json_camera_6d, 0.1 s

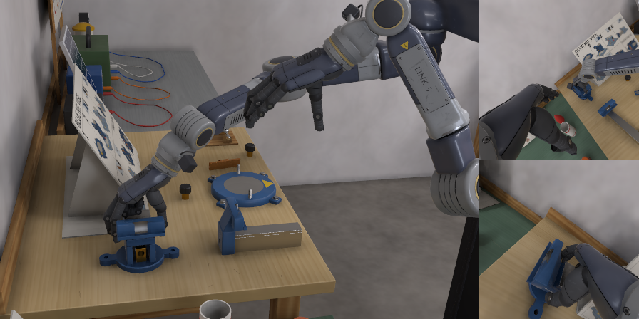R -200 146 1163, -1 95 33, -97 7 -24, 72, tips 15 4 124, 23 91 125, 6 91 125, -10 40 66, -22 39 60. L 76 -66 976, -15 85 51, 99 12 9, 96, tips 15 12 123, 21 -106 124, 4 -106 125, -13 -107 122, -28 -104 102. Base. Camera 692, 4 -91 -42
{"right": {"position": [-0.200, 0.146, 1.163], "rotation": [0.251, 0.319, -0.914, -0.968, 0.069, -0.242], "gripper": 0.072, "thumb": [0.015, 0.004, 0.124], "index": [0.023, 0.091, 0.125], "middle": [0.006, 0.091, 0.125], "ring": [-0.010, 0.040, 0.066], "little": [-0.022, 0.039, 0.060]}, "left": {"position": [0.076, -0.066, 0.976], "rotation": [-0.010, -0.519, 0.854, 0.989, 0.123, 0.087], "gripper": 0.096, "thumb": [0.015, 0.012, 0.123], "index": [0.021, -0.106, 0.124], "middle": [0.004, -0.106, 0.125], "ring": [-0.013, -0.107, 0.122], "little": [-0.028, -0.104, 0.102]}, "base": [0.000, 0.000, 0.000]}

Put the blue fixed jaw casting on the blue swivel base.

{"right": {"position": [-0.200, 0.146, 1.163], "rotation": [0.249, 0.326, -0.912, -0.969, 0.072, -0.238], "gripper": 0.063, "thumb": [0.015, 0.010, 0.124], "index": [0.023, 0.084, 0.125], "middle": [0.006, 0.086, 0.125], "ring": [-0.010, 0.040, 0.066], "little": [-0.021, 0.040, 0.059]}, "left": {"position": [0.076, -0.066, 0.976], "rotation": [-0.010, -0.519, 0.855, 0.989, 0.123, 0.087], "gripper": 0.096, "thumb": [0.015, 0.012, 0.123], "index": [0.021, -0.106, 0.124], "middle": [0.004, -0.106, 0.125], "ring": [-0.013, -0.107, 0.122], "little": [-0.028, -0.104, 0.102]}, "base": [0.000, 0.000, 0.000]}
